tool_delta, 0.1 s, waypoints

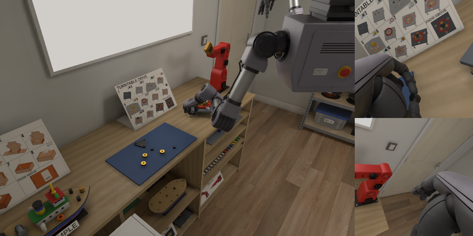R 519 247 1527, 0 100 0, -1 0 100, 96, tips 15 -12 123, 26 105 124, 5 106 125, -16 106 122, -40 102 103. L 78 788 1254, -3 100 1, 90 3 -43, 3, tips 15 -33 108, 22 -57 109, 5 -45 63, -12 -42 56, -28 -39 52. Base. Camera 891, 0 54 84, 100 0 0

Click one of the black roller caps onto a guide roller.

R500500500 L581528486500500495497t502492497i499507496m500500500r500500500l500499499 B500500500
